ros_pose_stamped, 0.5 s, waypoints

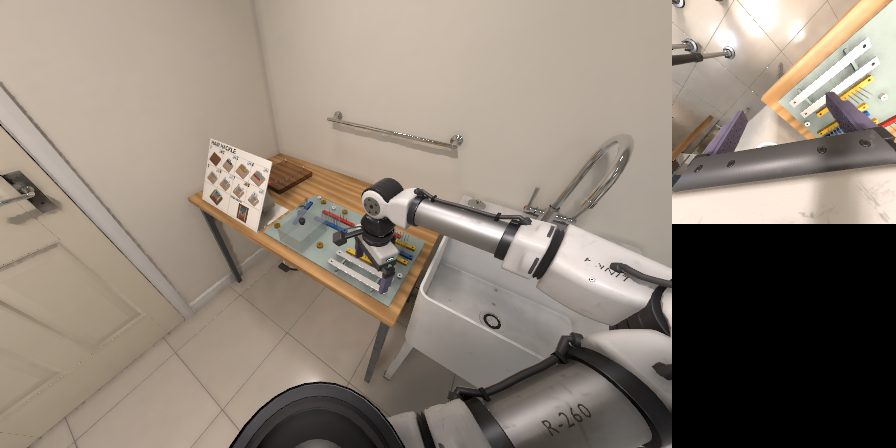R 584 -167 948, 1 0 -100, 97 24 1, 110. Base. Camera 252 -16 1418, 74 -14 -66, -18 -98 0
pose: {position: {x: 0.5840, y: -0.1673, z: 0.9477}, orientation: {x: 0.617, y: 0.787, z: 0.003, w: 0.002}}
gripper: {position: 0.1100}
base: {forward: 0.0000, left: 0.0000, turn_left: 0.000}

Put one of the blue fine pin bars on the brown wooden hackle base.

pose: {position: {x: 0.5841, y: -0.1670, z: 0.9476}, orientation: {x: 0.617, y: 0.787, z: 0.003, w: 0.002}}
base: {forward: 0.0445, left: 0.0699, turn_left: -0.085}
